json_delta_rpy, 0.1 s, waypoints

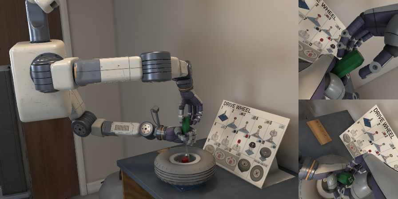R 586 -47 1107, -29 -20 -94, 77 53 -35, 39, tips 15 20 124, 21 74 125, 4 74 125, -13 74 122, -28 76 110. L 601 -106 1053, 23 -97 -3, -97 -23 5, 11, tips 15 -7 125, 19 -32 83, 6 -33 82, -9 -30 79, -18 -32 71. Base. Camera 85 -1429 1562, 24 94 -24, 96 -26 -6

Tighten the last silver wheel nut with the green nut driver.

{"right": {"position": {"x": 0.3, "y": -0.8, "z": 0.0}, "rotation": {"roll": 0.5, "pitch": -0.1, "yaw": 30.5}, "grip": 0.41, "thumb": {"thumb_x": -0.1, "thumb_y": 0.2, "thumb_z": 0.0}, "index": {"index_x": 0.0, "index_y": 0.1, "index_z": 0.0}, "middle": {"middle_x": 0.0, "middle_y": 0.1, "middle_z": 0.0}, "ring": {"ring_x": 0.0, "ring_y": 0.6, "ring_z": -0.1}, "little": {"little_x": 0.0, "little_y": 0.2, "little_z": 0.0}}, "left": {"position": {"x": 0.4, "y": -0.2, "z": -0.1}, "rotation": {"roll": -0.1, "pitch": 0.2, "yaw": -0.8}, "thumb": {"thumb_x": 0.0, "thumb_y": -0.2, "thumb_z": 0.2}, "index": {"index_x": 0.0, "index_y": -0.3, "index_z": 0.0}, "middle": {"middle_x": 0.0, "middle_y": 0.2, "middle_z": -0.6}, "ring": {"ring_x": -0.3, "ring_y": -0.5, "ring_z": -1.5}, "little": {"little_x": 0.2, "little_y": -0.3, "little_z": 0.7}}, "base": {"forward": 0.3, "left": 0.1, "turn_left": 0.0}}
